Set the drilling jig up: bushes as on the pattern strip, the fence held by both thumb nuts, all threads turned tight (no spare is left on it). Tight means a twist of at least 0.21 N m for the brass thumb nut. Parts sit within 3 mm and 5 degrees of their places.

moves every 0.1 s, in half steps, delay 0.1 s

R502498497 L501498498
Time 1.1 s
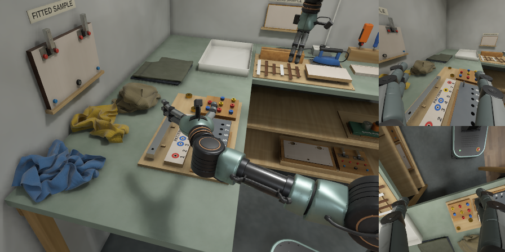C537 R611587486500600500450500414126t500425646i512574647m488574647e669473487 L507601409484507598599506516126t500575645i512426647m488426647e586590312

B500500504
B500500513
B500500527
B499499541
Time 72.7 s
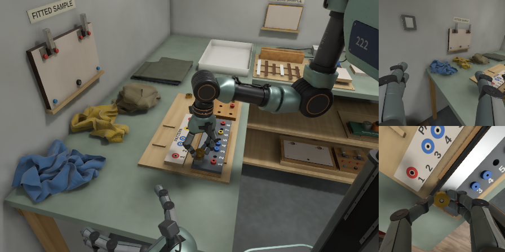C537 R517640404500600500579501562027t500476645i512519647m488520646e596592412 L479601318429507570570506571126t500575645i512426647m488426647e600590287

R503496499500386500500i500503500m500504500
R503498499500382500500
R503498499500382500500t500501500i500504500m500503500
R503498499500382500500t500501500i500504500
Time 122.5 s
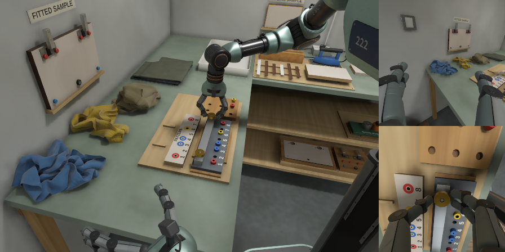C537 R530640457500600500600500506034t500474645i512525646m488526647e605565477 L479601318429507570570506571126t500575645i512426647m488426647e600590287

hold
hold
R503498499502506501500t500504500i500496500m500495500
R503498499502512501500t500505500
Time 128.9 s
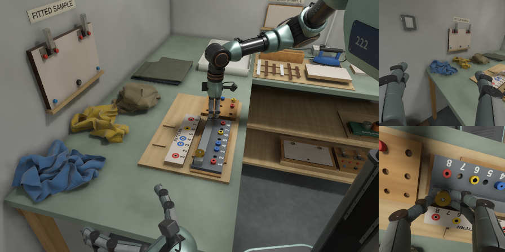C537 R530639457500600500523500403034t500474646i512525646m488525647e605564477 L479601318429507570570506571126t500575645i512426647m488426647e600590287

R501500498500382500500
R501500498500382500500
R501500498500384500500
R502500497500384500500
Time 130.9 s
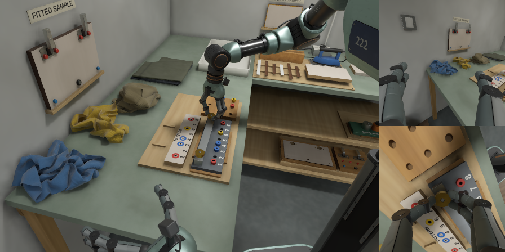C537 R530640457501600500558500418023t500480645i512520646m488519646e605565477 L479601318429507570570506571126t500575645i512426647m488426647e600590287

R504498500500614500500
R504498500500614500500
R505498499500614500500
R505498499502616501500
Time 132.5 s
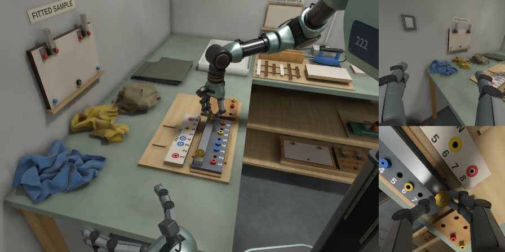C537 R531640456500600500453500588023t500480645i512520646m488519646e606565477 L479601318429507570570506571126t500575645i512426647m488426647e600590287

R501498498500614500500
R503498499500612500500
R502498501500614500500
R502498501500616500500
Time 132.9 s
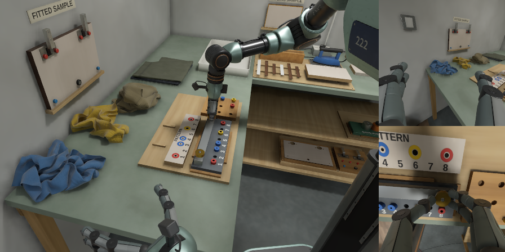C537 R530640456500600500531500595023t500480645i512520646m488519646e606565477 L479601318429507570570506571126t500575645i512426647m488426647e600590287

R502498501500616500500
R502498501500608500500
R503498499500570500500
R503498499
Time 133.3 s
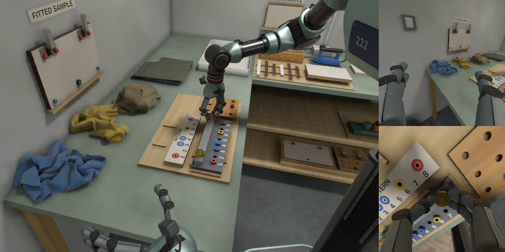C537 R530640457500600500585500552023t500480645i512520646m488519646e606565476 L479601318429507570570506571126t500575645i512426647m488426647e600590287

hold
hold
R503496499500494500500t500504499i500497499m500497499
R503496499500484500500t500501500i500499500m500499500
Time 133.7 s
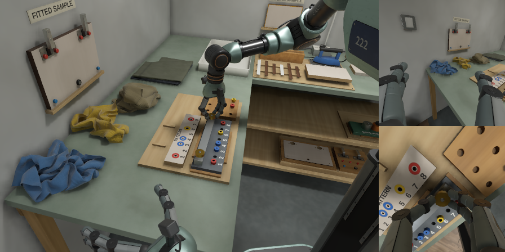C537 R530640457500600500586500552023t500479645i512520646m488519646e606565476 L479601318429507570570506571126t500575645i512426647m488426647e600590287

R503494499500446500500t500499500i500502500m500502500
R504494498502408501500t500497500i500503500m500503500
R504494498500388500500t500496500i500504500m500504500
R504496498500384500500m500503500
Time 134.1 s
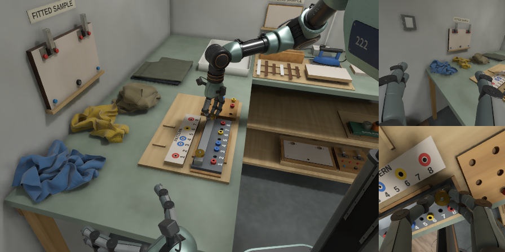C537 R531640456500600500546500589029t500476646i512522646m488522647e606565477 L479601318429507570570506571126t500575645i512426647m488426647e600590287

R503498499500382500500m500503500
R503498499499386502500
R503498499500384500500i500501500
R503498499500384500500m500501500
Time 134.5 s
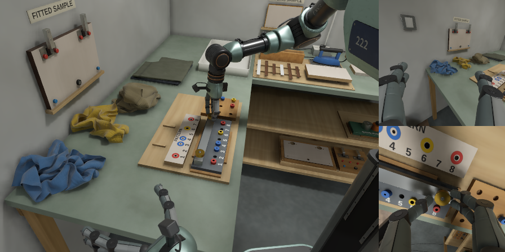C537 R531640457500600500465500594033t500474646i512524646m488524647e606564477 L479601318429507570570506571126t500575645i512426647m488426647e600590287

R503498499500382500500
R503498499500384500500
R503498499500386500500
R503498499500382500500
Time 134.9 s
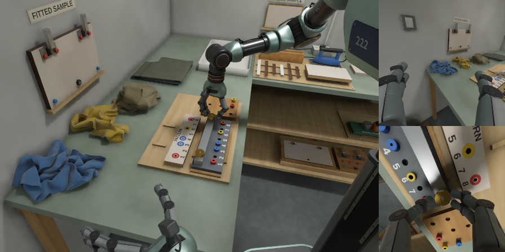C537 R531640457500600500407500538033t500474646i512525646m488525647e606564477 L479601318429507570570506571126t500575645i512426647m488426647e600590287

R502498501500382500500
R502498501500382500500
R502498501500382500500
R502498501500384500500
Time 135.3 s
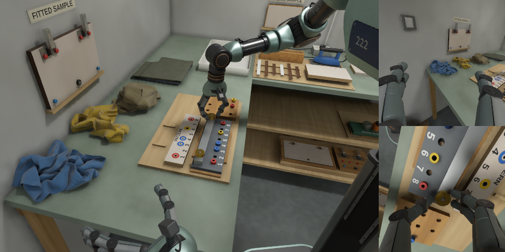C537 R531640457500600500411500455033t500474646i512525646m488525647e606564478 L479601318429507570570506571126t500575645i512426647m488426647e600590287

R500498500500386500500
R500496500500386500500
R501498498500382500500
R501498498500382500500
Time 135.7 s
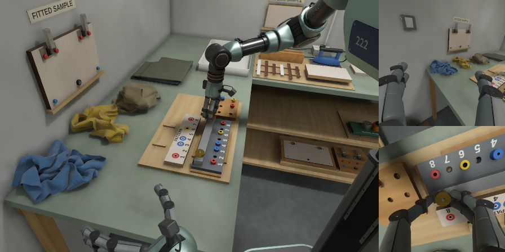C537 R531640457500600500472500404033t500474646i512525646m488525647e606564478 L479601318429507570570506571126t500575645i512426647m488426647e600590287

R501498498500382500500
R500498500500382500500
R501498498500384500500
R501500498500386500500
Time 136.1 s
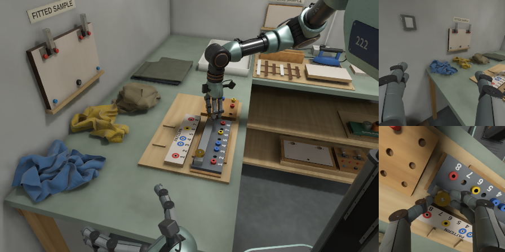C537 R530640457501600500553500415033t500474646i512525646m488525647e605565477 L479601318429507570570506571126t500575645i512426647m488426647e600590287

R501500498500386500500
R501500498500386500500
R502500497502382501500
R502500497502388501500
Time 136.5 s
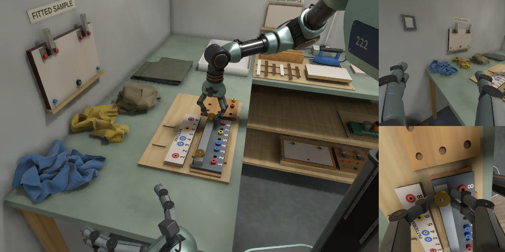C537 R530640457500600500598500480033t500474646i512525646m488525647e605566476 L479601318429507570570506571126t500575645i512426647m488426647e600590287

R504498498500428500500
hold
R503498499500496500500
hold
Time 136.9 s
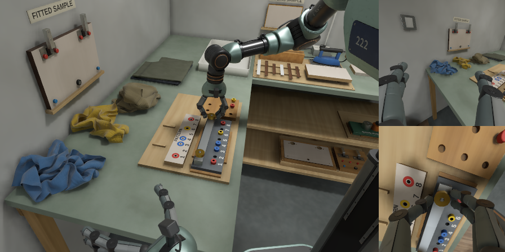C537 R530640457500600500599500512033t500474646i512525646m488525647e606566476 L479601318429507570570506571126t500575645i512426647m488426647e600590287

hold
R501498498499504502500t500505500i500496500m500496500
R501498498499510502500i500495500m500495500
R502498501500520500500t500505500m500495500
R502498501500534500500t500501500i500499500m500499500
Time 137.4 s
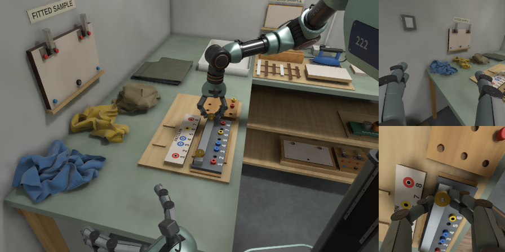C537 R530640457500600500600500505026t500478646i512521646m488521647e606565476 L479601318429507570570506571126t500575645i512426647m488426647e600590287

R502498501500564500500t500504498i500499499m500498499
R503498499500594500500t500507497i500497498m500495498
R503498499500612500500t500508497i500495498
R504498500500616500500t500508498i500494499m500494499
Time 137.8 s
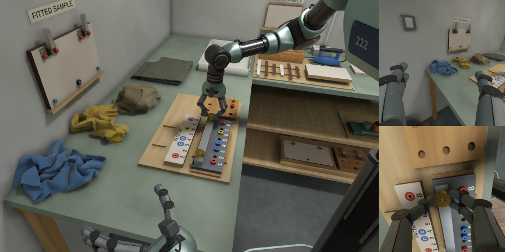C537 R530641457500600500585500448024t500480645i512520646m488520646e606565476 L479601318429507570570506571126t500575645i512426647m488426647e600590287

R504496500500614500500t500508498m500495499
R503496499500616500500
R503498499500614500500t500505498i500497499m500497499
R504498498500614500500i500496499
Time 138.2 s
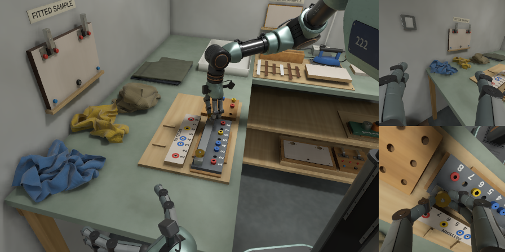C537 R530640457500600500521500402023t500480645i512520646m488520646e606565477 L479601318429507570570506571126t500575645i512426647m488426647e600590287

R504498498500614500500
R504498498500616500500
R504496498500612500500
R504496498500614500500
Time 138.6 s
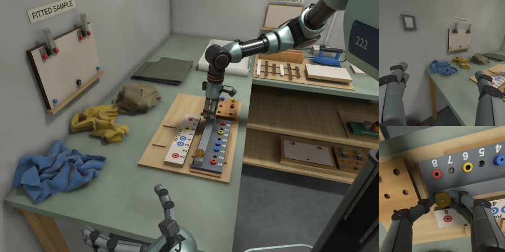C537 R531640457500600500443500418024t500480645i512520646m488520646e606565477 L479601318429507570570506571126t500575645i512426647m488426647e600590287

R503498499500614500500
R503498499500614500500
R504498498500612500500
R504498498500616500500
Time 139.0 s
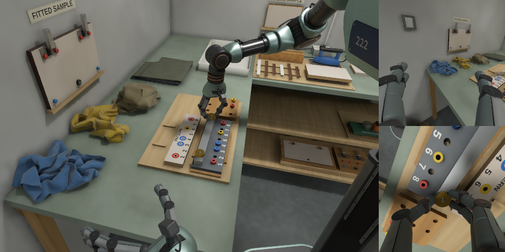C537 R531641457500600499401500486024t500480645i512520646m488520646e606565477 L479601318429507570570506571126t500575645i512426647m488426647e600590287

R501498498500614500500
R501498498500616500500
R503498499500614500500m500496499
R503498499500614500500
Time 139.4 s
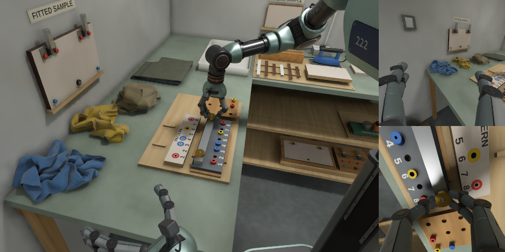C537 R531641457500600499422500562024t500480645i512520646m488520646e606565477 L479601318429507570570506571126t500575645i512426647m488426647e600590287

R501498498500614500500i500495499
R501498498500612500500t500507498i500494498m500495498
R503496499500614500500
R503498499500614500500
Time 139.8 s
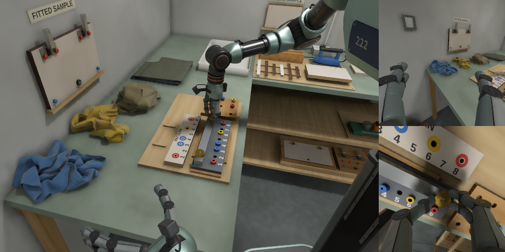C537 R530641456499600500491500600023t500480645i512520646m488519646e606565477 L479601318429507570570506571126t500575645i512426647m488426647e600590287

R503498499500616500500
R503496499500614500500m500496499
R503496499500614500500
R502498501500608500500
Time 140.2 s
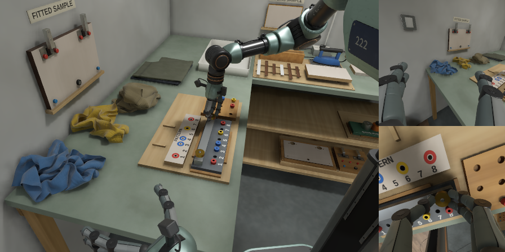C537 R530641457499600500566500575023t500479645i512520646m488519646e606565476 L479601318429507570570506571126t500575645i512426647m488426647e600590287

R503498499500572500500
hold
hold
hold
